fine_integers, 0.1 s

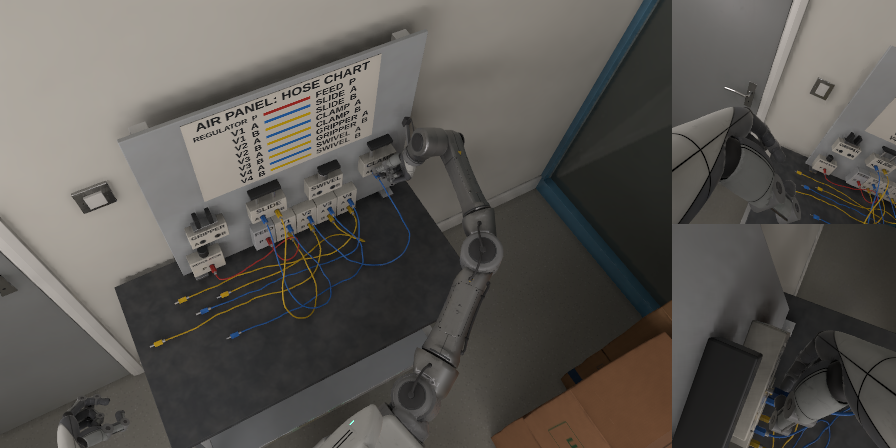R 632 -623 215, 50 68 -53, -14 -54 -83, 0, tips 18 41 122, 19 62 123, 7 48 68, -11 46 61. L 462 277 449, 15 -79 -59, -97 -24 8, 13, tips 16 -30 122, 18 -72 123, 7 -47 80, -11 -43 71. Base. Camera 9 137 1598, 36 -35 -87, -66 -75 2
63216,-62341,21546,-21225,4528,-4934,0,1803,4069,12229,1896,6191,12289,709,4849,6762,-1082,4634,6065,46173,27698,44916,18834,-14184,8836,1314,1625,-2987,12249,1811,-7158,12336,701,-4684,7975,-1090,-4338,7100,0,0,0

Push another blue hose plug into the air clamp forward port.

63961,-62458,21506,-21228,4523,-4933,0,2502,7151,10510,2551,3387,10198,708,4930,6727,-1084,4631,6073,46224,27711,44889,18828,-14173,8831,1301,1654,-2980,12251,1809,-7157,12332,696,-4687,7933,-1095,-4419,7046,18,-7,2
